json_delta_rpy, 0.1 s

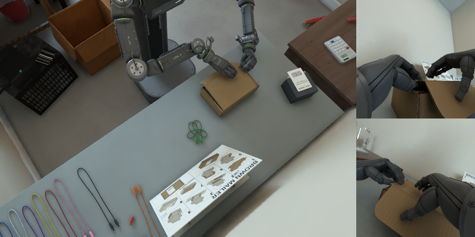R 535 76 873, 39 41 -82, 87 15 48, 72, tips 16 -4 104, 18 80 106, 3 81 105, -11 82 102, -23 82 89. L 557 134 876, 32 -91 -25, -67 -3 -74, 0, tips 4 -33 103, 18 -37 102, 3 -48 105, -11 -55 103, -23 -45 91. Base. Camera 908 -492 1939, -27 20 -94, 56 83 1

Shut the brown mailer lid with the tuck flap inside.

{"right": {"grip": 0.88, "thumb": {"thumb_x": -1.2, "thumb_y": 0.4, "thumb_z": -0.1}}}
